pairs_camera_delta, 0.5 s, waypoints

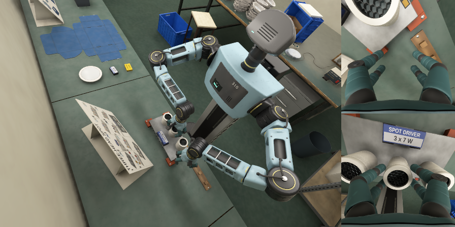R 26 94 969, -19 51 84, -63 -72 29, 49, tips 19 -33 130, 19 33 131, -19 33 131, -19 -33 131. L 75 257 895, -20 51 84, 96 26 7, 58, tips 19 37 131, 19 -38 132, -19 -38 131, -19 38 131. Base. Camera 944, 19 -51 -84

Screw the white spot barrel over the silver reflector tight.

R: position x=+0 y=+0 z=+0 rotation rx=+13.1 ry=-34.6 rz=-57.2 grip=+1 thumb thumb_x=-1 thumb_y=-1 thumb_z=+0 middle middle_x=+0 middle_y=+0 middle_z=+0 ring ring_x=+0 ring_y=+0 ring_z=+0 | L: position x=+0 y=+0 z=+0 rotation rx=-0.1 ry=+0.1 rz=-0.6 grip=-1 thumb thumb_x=+0 thumb_y=+1 thumb_z=+0 index index_x=+0 index_y=+0 index_z=+0 ring ring_x=+0 ring_y=+0 ring_z=+0 | base forward=+0 left=+0 turn_left=+0.0
